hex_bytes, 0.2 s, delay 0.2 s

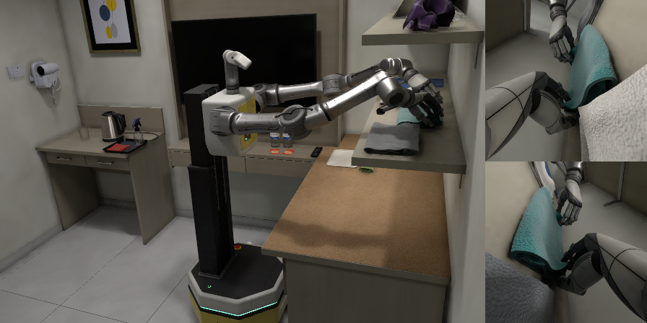R 657 471 1494, 63 77 -12, 54 -33 77, 29, tips 15 30 134, 25 78 136, 6 72 135, -11 76 133. L 748 474 1714, 53 78 -35, 14 32 94, 29, tips 15 -28 134, 25 -76 136, 6 -72 136, -12 -75 132. Base. Camera 887, -2 36 93, 100 7 0

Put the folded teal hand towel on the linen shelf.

8008008008008008009027FE8117F77FE7EB80580080080080080080080080080080080080099D80080080080181B80D7FF84580F800800800800800800
